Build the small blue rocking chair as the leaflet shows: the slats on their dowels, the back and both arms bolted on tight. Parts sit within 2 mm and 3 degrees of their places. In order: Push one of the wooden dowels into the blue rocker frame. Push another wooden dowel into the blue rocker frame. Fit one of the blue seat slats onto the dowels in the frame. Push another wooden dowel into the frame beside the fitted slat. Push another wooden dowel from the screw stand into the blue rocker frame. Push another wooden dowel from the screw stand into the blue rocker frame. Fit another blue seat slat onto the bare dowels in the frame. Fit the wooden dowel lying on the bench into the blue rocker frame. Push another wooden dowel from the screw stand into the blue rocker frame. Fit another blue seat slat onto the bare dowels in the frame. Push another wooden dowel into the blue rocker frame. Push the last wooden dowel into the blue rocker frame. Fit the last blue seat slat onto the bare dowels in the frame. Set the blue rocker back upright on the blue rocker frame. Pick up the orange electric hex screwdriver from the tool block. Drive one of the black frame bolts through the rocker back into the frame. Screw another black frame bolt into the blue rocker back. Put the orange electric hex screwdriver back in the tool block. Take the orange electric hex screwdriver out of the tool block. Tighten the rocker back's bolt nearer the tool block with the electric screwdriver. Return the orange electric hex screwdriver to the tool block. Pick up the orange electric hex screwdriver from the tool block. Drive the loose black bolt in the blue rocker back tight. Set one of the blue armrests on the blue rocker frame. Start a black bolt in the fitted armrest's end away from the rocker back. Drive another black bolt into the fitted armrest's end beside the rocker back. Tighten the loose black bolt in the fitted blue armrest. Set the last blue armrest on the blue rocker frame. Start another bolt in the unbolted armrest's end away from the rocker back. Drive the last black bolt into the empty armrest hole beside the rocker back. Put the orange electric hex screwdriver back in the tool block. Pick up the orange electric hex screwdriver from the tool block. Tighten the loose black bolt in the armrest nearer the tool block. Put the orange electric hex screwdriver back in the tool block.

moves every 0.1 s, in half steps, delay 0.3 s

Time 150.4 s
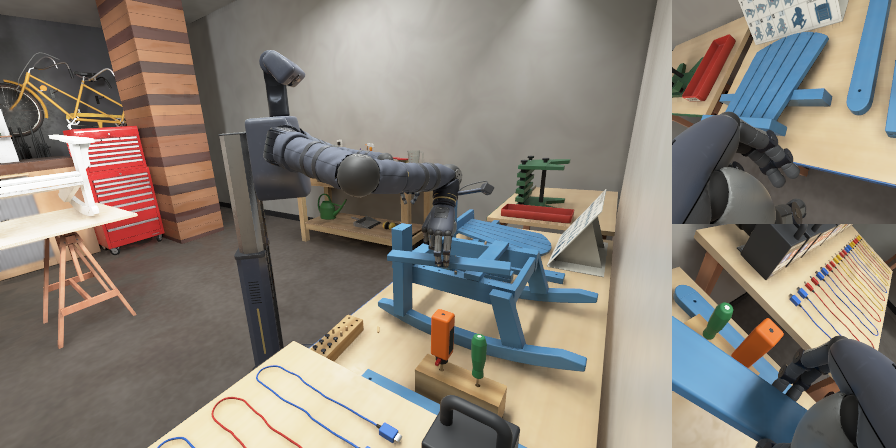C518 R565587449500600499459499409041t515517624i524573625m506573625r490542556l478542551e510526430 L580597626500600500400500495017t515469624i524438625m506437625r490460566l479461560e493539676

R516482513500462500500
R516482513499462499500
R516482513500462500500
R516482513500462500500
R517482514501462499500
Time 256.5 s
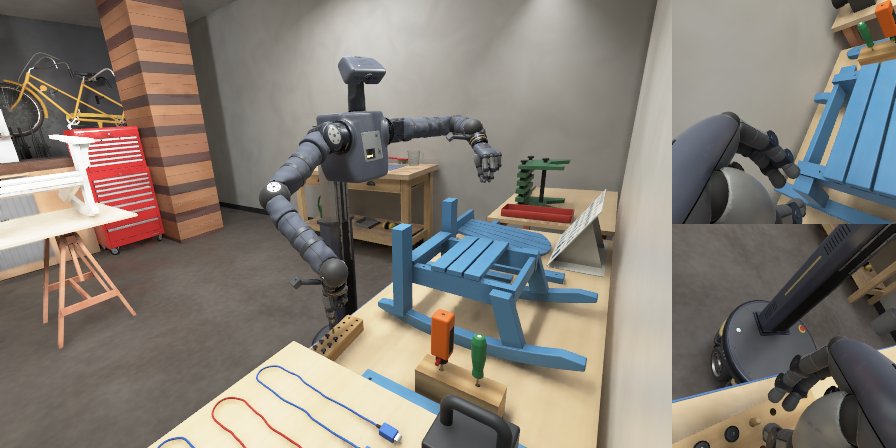C518 R486641466500600500493500600017t515531624i523562626m506563625r490540566l479539559e450551492 L632561547502598482493518598016t515469624i524438625m506438625r490460566l479461560e644515659

R503516500
R503534500
R503540500
R503538500
R501532501
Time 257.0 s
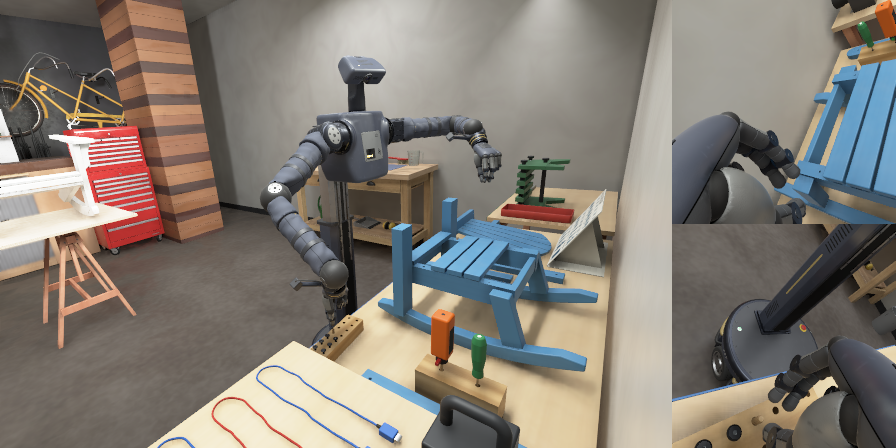C518 R486644466500600500493500600017t515531624i523562626m506563625r490540566l479539559e452554492 L632561548502598482493518598016t515469624i524438625m506438625r490460566l479461560e644516659

R500526503
R500514500
hold
hold
hold
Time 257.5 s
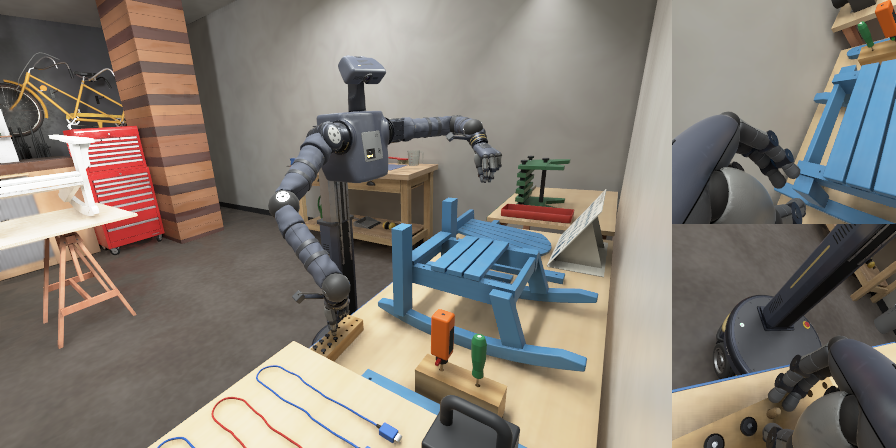C518 R486652466500600500493500600017t515531624i523562626m506563625r490540566l479539559e456559493 L632561548502598482493518598016t515469624i524438625m506438625r490460566l479461560e644516659

Rt500504500i500495500m500496500
hold
Rt500504500i500494500m500495500
Rt500504500i500494500m500495500
Rt500504500i500494500m500495500
Rt500504500i500494499m500495500
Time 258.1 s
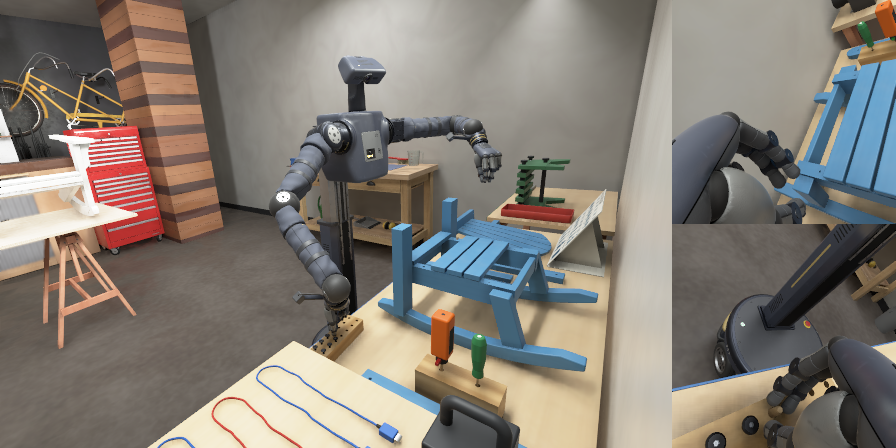C518 R486652466500600500493500600009t515534624i524558626m506559625r490540566l479539559e456559493 L632561548502598482493518598016t515469624i524438625m506438625r490460566l479461560e644516659

Rt500504500i500498499m500495500
Rt500501500i500498499m500499500
Rr500500499
Ri499498500l500500499
R500492500t500502499i499497499m500499499r500500498
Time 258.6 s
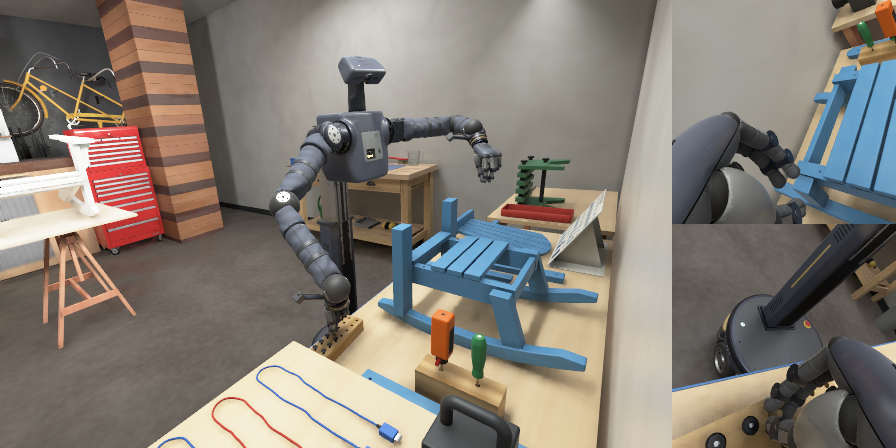C518 R486652466500600500493500600000t515538625i524553625m506553626r490540566l479539559e456559493 L632561548502598482493518598016t515469624i524438625m506438625r490460566l479461560e644516659

R500478500
R500466500i500497499l500500499e480472492
R500458500i500498500
R501448496
R508432489
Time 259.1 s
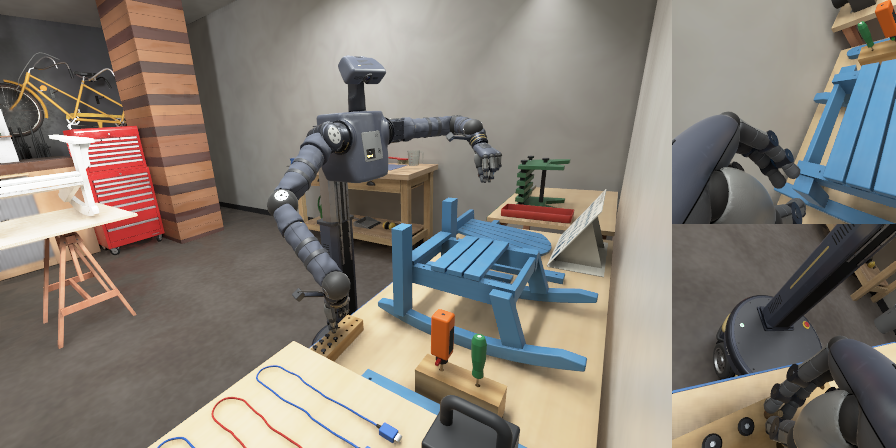C518 R486648466500600500493500600000t515537624i524551625m506553625r490540564l479539558e454556492 L632561547502598482493518598016t515469624i524438625m506438625r490460566l479461560e644516659

R516418479500502500500
R524408470500506500500
R530402465500506500500
R531398463500506500500
R537400466500506500500
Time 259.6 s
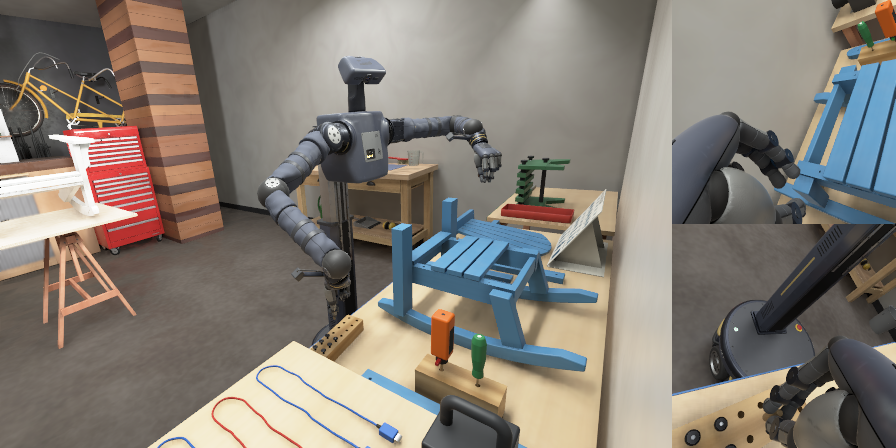C518 R489629462500600500495500600000t515537624i524551626m506553625r490540564l479539558e449546489 L632561548502598482493518598016t515469624i524438625m506438625r490460566l479461560e644516659

R544404470500508500500
R561414479500508500500
R578426490500508500500e544500479
R592444501500508500500e552498476
R602464514500508500500e557502477
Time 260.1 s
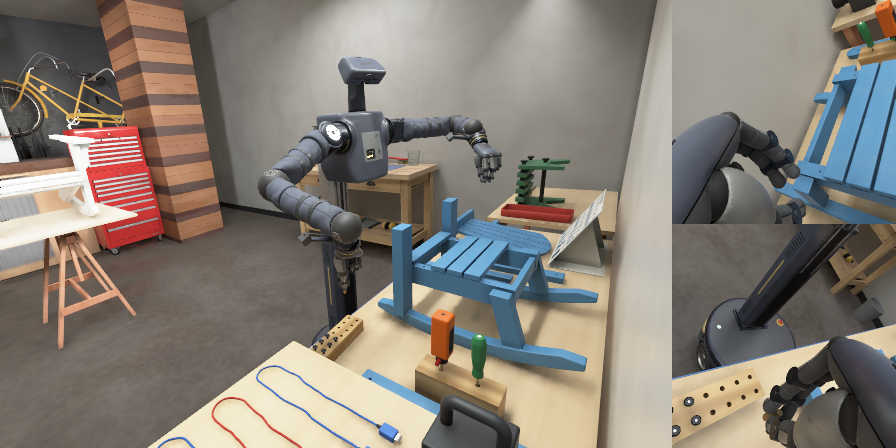C518 R501603453500600499501501600000t515537624i524551626m506553625r490540564l479539558e453542485 L632561548502598482493518598016t515469624i524438625m506438625r490460566l479461560e644516659

R608480522500506500500e562506480
R608492528500506500500e564512484
R608498531501506499500e568518489
R608502534501506499500
R606500535500508500500
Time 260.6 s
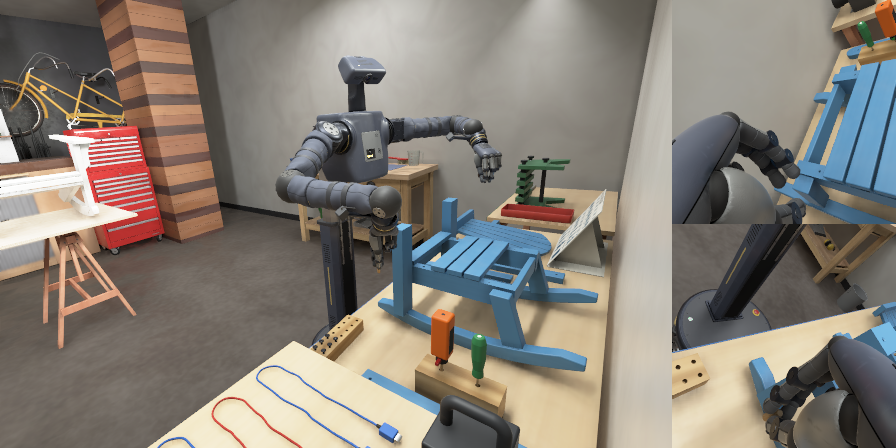C518 R527594457499600499508501600000t515537624i524551626m506553625r490540564l479539558e469543480 L632561547502598482493518598016t515469624i524438625m506438625r490460566l479461560e644515659

R603502538500508500500
R592508552499506499500
R571520573499506499500
R545528590500506500500
R523532596501506499500
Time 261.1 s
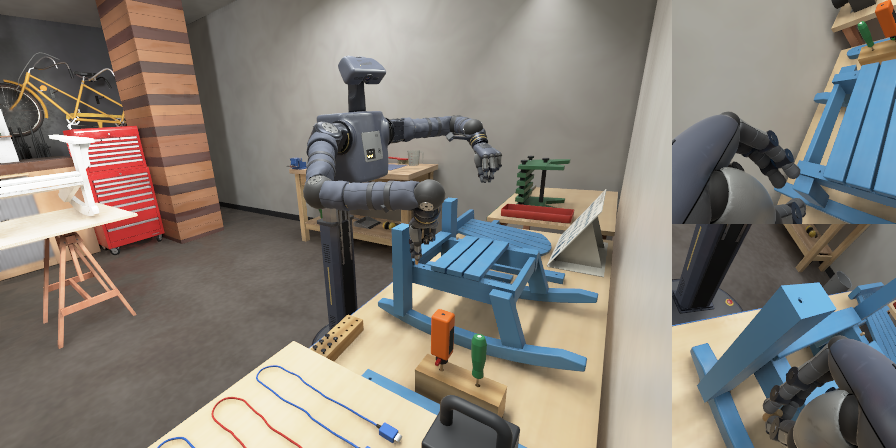C518 R555595467499600500514500599000t515537624i524551626m506553625r490540564l479539558e487549479 L633561547502598482493518598016t515469624i524438625m506438625r490460566l479461560e644516659

R509538579500506497500
R501544547e484518510
R500538517
R500520503
hold
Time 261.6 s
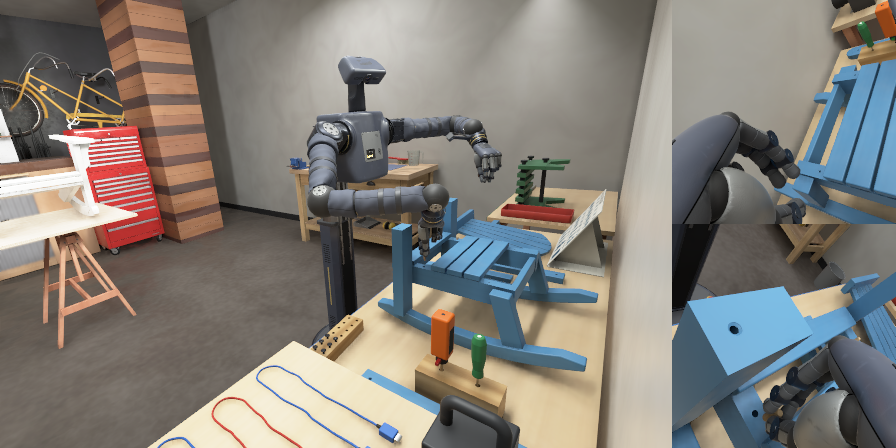C518 R561604488500600499519501598000t515537624i524551626m506553625r490540564l479539558e486556483 L632560548502598482493518598016t515469624i524438625m506438625r490460566l479461560e644516659

hold
hold
hold
R500502500
R500506500
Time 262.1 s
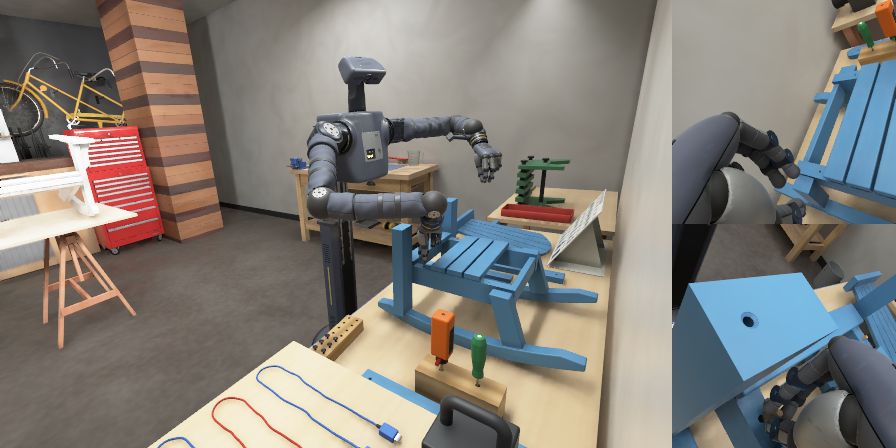C518 R561607488500600500519500598000t515537624i524551626m506553625r490540564l479539558e486557483 L632561548502598482493518598016t515469624i524438625m506438625r490460566l479461560e644516659

R499506501
R499506501
R499506499
R499506499
R500506500
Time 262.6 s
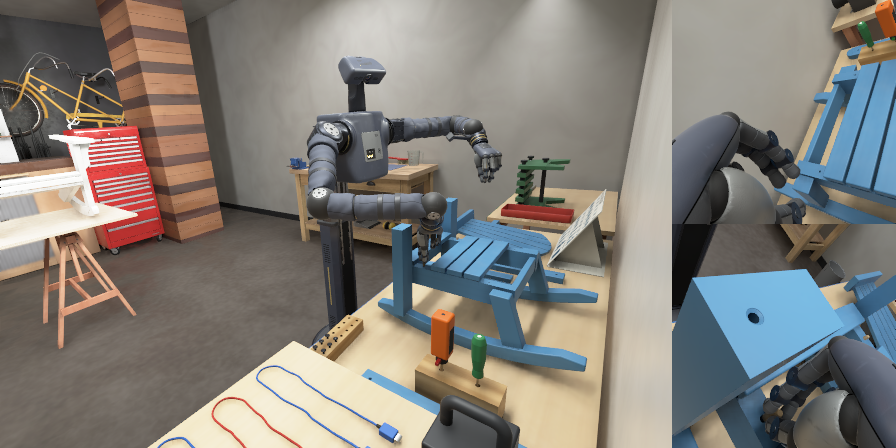C518 R561608488500600500519500598000t515537624i524551626m506553625r490540564l479539558e485557484 L632561548502598482493518598016t515469624i524438625m506438625r490460566l479461560e644516659

R500504500
hold
hold
Ri499500500m499500500
Rt500498500i500504500m500504500r500500501l500500501
Rt500495500i501512501m500508500r500500502l500500502
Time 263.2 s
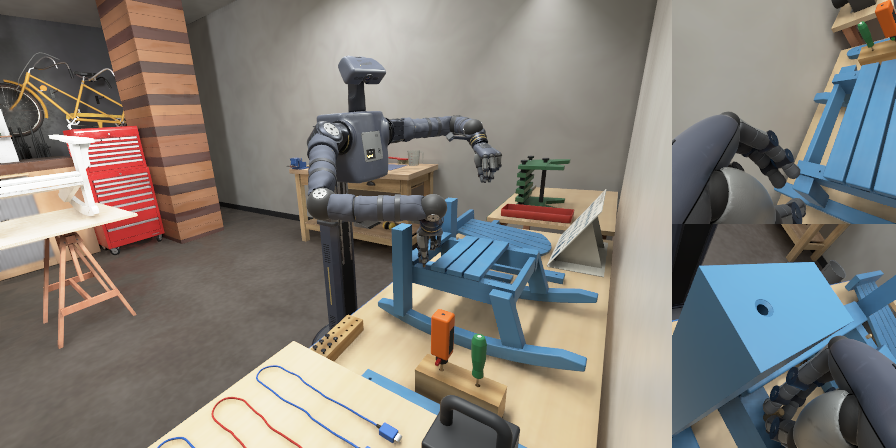C518 R561609488500600500519500598000t515538624i524551626m506553625r490540564l479539558e486557484 L632561548502598482493518598016t515469624i524438625m506438625r490460566l479461560e644516659

Rt500493500i501512501m500508500
Ri500509499m500506500
R500500500i499503499
hold
hold
R500492500
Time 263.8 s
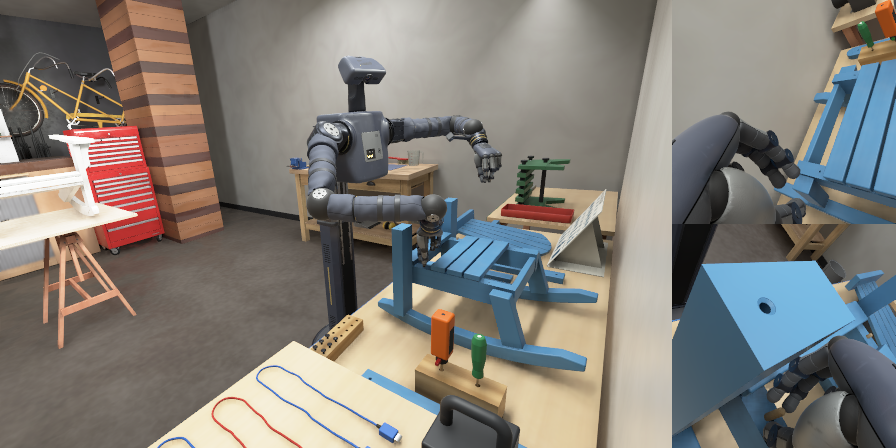C518 R561609488500600500519500598017t515531624i524563625m506562625r490540566l478539560e485557484 L632561548502598482493518598016t515469624i524438625m506438625r490460566l479461560e644516659

R500476500
R501470501503504500500
R503476506507512499500
R503486508513518496500
R504492510516524496500
R504496510516524496500
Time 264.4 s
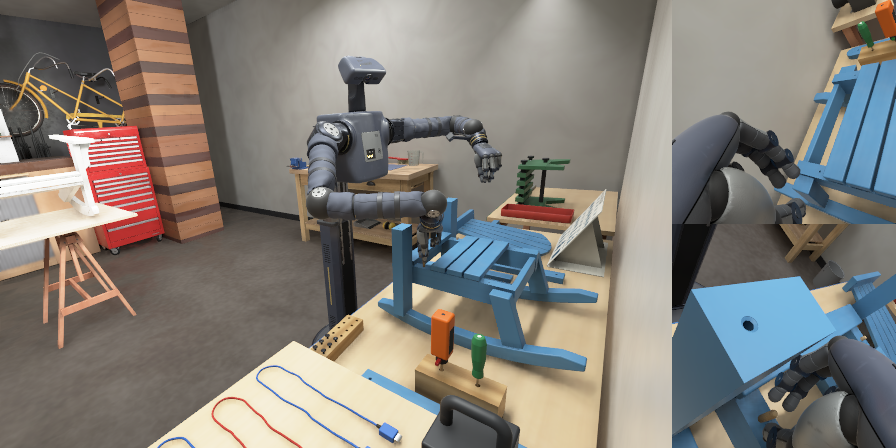C518 R561605488500600501521499598017t515531624i524563625m506563625r490540566l478539560e485556483 L632561548502598482493518598016t515469624i524438625m506438625r490460566l479461560e644516659

R504496510514522494500
R504498507511518494500
R503502506508512497500
R500508503504506499500
R500512500
